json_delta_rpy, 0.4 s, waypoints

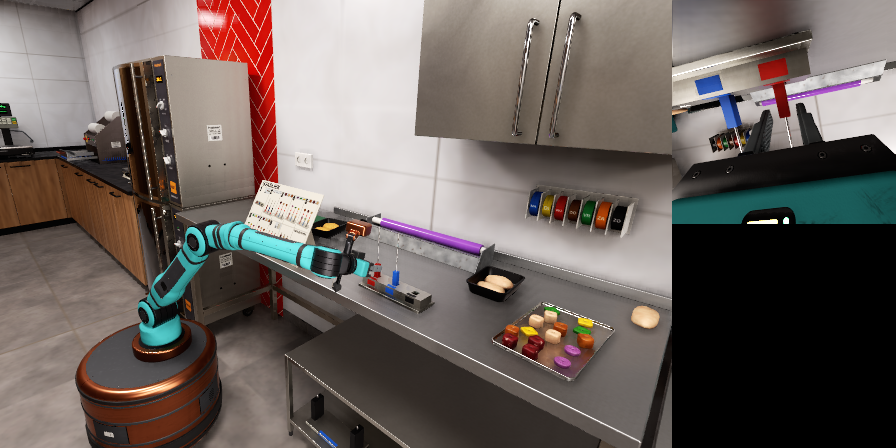R 649 -845 84, 93 15 -35, -16 99 0, 34. Base. Camera -94 -1731 602, 53 79 -31, 83 -55 1

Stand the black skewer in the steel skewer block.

{"arm": {"position": {"x": -28.2, "y": -5.4, "z": 45.5}, "rotation": {"roll": -2.3, "pitch": 15.3, "yaw": -0.5}}, "base": {"forward": 0.1, "left": -0.1, "turn_left": 0.0}}
